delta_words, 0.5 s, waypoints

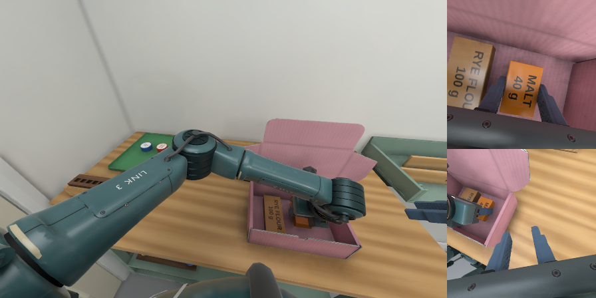R 420 298 182, -26 79 56, 91 0 42, 33. L 241 439 257, 6 92 39, 99 0 -15, 49. Base. Camera 473, 0 60 80, 100 0 0

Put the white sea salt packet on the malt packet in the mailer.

L down 12 tipaway 0 open 13 B500500500
